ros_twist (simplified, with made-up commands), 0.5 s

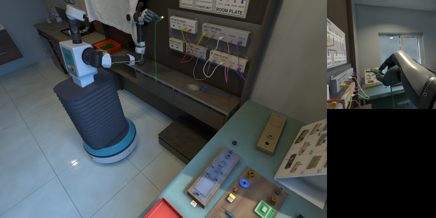R 417 -474 1287, 37 -85 -37, -51 -52 69, 2, tips 16 34 124, 16 57 126, 7 45 64, -10 42 57, -22 41 52. Base. Camera -494 -1312 1643, 53 51 -68, 64 -77 -7

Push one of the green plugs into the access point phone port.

twist: {linear: {x: 0.000, y: 0.000, z: 0.000}, angular: {x: 0.00, y: 0.00, z: 0.00}}
gripper: {position: 0.000}
thumb: {thumb_x: 0.000, thumb_y: 0.000, thumb_z: 0.000}
index: {index_x: 0.000, index_y: 0.000, index_z: 0.000}
middle: {middle_x: 0.000, middle_y: 0.000, middle_z: 0.000}
ring: {ring_x: 0.000, ring_y: 0.000, ring_z: 0.000}
little: {little_x: 0.000, little_y: 0.000, little_z: 0.000}
cmd_vel: {linear: {x: 0.000, y: 0.000}, angular: {z: 0.000}}
